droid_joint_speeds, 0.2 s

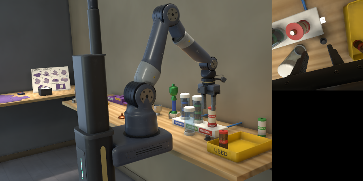R joints 2 30 98 1 52 -3, 462 -9 159, 1 1 -100, 1 -100 -1, 50. Torso joints 527. Base. Camera -588 -1045 503, 51 84 -16, 85 -52 -5

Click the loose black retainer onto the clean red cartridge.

[0.16, 0.25, 0.44, 0.01, -0.69, -0.17, 0.54, 0.000, 0.000, 0.000, 0.00]
